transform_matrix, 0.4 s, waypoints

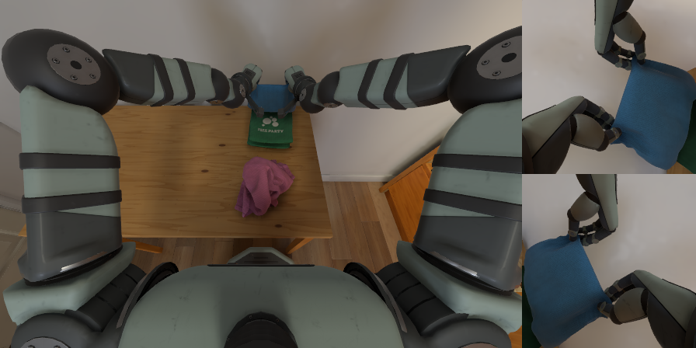R 680 -100 192, 62 -7 -78, 75 33 57, 2, tips 13 34 103, 17 49 106, 4 49 106, -11 43 102. L 690 23 191, 62 2 -78, -70 46 -55, 0, tips 14 -34 103, 16 -48 106, 3 -46 105, -10 -40 102. Base. Head 0 60. Camera 122 0 563, 49 0 -87, 0 -100 0
right matrix: -0.221 0.753 0.619 0.680 0.941 0.331 -0.066 -0.100 -0.255 0.568 -0.782 0.192; gripper: 0.002; thumb: 0.013 0.034 0.103; index: 0.017 0.049 0.106; middle: 0.004 0.049 0.106; ring: -0.011 0.043 0.102
left matrix: -0.347 -0.701 0.623 0.690 -0.888 0.459 0.021 0.023 -0.301 -0.546 -0.782 0.191; gripper: 0.000; thumb: 0.014 -0.034 0.103; index: 0.016 -0.048 0.106; middle: 0.003 -0.046 0.105; ring: -0.010 -0.040 0.102
base: 0.000 0.000 0.000
head: 0.001 1.049

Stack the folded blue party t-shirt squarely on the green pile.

right matrix: -0.256 0.840 0.478 0.602 0.945 0.323 -0.060 -0.098 -0.205 0.436 -0.876 0.105; gripper: 0.000; thumb: 0.015 0.050 0.096; index: 0.016 0.034 0.100; middle: 0.003 0.043 0.103; ring: -0.011 0.042 0.102
left matrix: -0.396 -0.781 0.484 0.613 -0.887 0.461 0.019 0.023 -0.238 -0.422 -0.875 0.104; thumb: 0.015 -0.048 0.097; index: 0.016 -0.035 0.100; middle: 0.004 -0.041 0.103; ring: -0.010 -0.041 0.102
